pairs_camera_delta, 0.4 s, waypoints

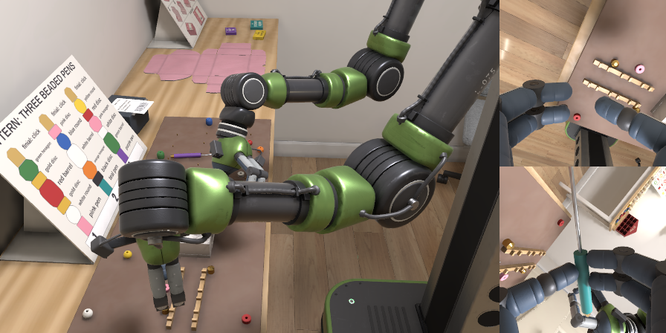R -13 74 834, 21 84 -50, 68 -49 -55, 7, tips 0 -12 129, 12 12 130, -12 12 130. L -123 180 676, 1 82 57, -29 -55 79, 21, tips 0 20 130, 12 -18 131, -12 -18 130. Base. Camera 666, 0 -82 -57

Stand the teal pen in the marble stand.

R: position x=-20 y=-50 z=+2 rotation rx=-26.0 ry=+42.3 rz=-13.4 grip=-7 thumb thumb_x=+0 thumb_y=+4 thumb_z=-2 index index_x=+0 index_y=-3 index_z=-2 middle middle_x=+0 middle_y=-3 middle_z=-2 | L: position x=+0 y=+0 z=+0 rotation rx=-0.3 ry=+0.3 rz=+0.5 grip=-1 thumb thumb_x=+0 thumb_y=+0 thumb_z=+0 index index_x=+0 index_y=+0 index_z=-1 middle middle_x=+0 middle_y=+0 middle_z=+0 | base forward=+0 left=+0 turn_left=+0.0
